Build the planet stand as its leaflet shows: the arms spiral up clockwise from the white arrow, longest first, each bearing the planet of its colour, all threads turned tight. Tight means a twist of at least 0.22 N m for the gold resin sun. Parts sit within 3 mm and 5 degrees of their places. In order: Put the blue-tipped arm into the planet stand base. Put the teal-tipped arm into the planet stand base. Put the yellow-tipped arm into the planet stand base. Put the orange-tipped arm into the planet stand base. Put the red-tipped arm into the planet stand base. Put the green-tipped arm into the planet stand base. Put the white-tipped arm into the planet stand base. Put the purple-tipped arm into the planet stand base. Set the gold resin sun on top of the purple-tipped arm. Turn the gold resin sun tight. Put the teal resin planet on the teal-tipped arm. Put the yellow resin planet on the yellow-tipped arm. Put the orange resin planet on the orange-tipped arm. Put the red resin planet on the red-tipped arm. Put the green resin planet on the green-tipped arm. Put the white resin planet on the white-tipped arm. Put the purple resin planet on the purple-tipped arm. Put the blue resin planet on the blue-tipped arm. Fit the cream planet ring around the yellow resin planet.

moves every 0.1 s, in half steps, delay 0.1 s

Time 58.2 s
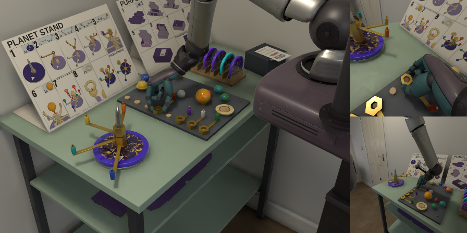C534 R486681536495591458401500512012t515527624i516565625m506544571r490540563l479539556e521558516

R502468499m500500497r500500497l500500498
R497442488500504500500m500500497r500500497l500500498
R487412469500508500500
R475386443500514500500m500500497r500501498l500501498
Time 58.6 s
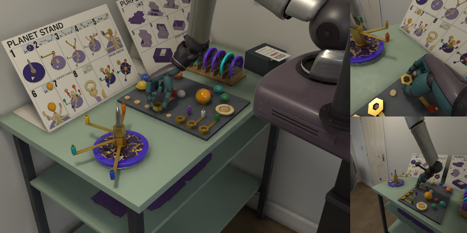C534 R485675536495591458401500513012t515527624i516565625m506544567r491540559l479539554e522555514

R464372417500518500500
R455368399500524500500i505468486m500500497r499501498
R452370388500526500500
R448378379500528500500m500501498r499501499l500501499
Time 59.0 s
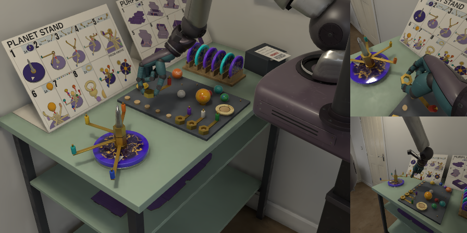C534 R479656523490591459403500523012t515527624i516565625m506544564r490541557l479540552e523536502

R443392370498530501500e538396377
R441420366498530501500
R442456368498530501500i505467485r500502499l500501499
R450484384500528500500
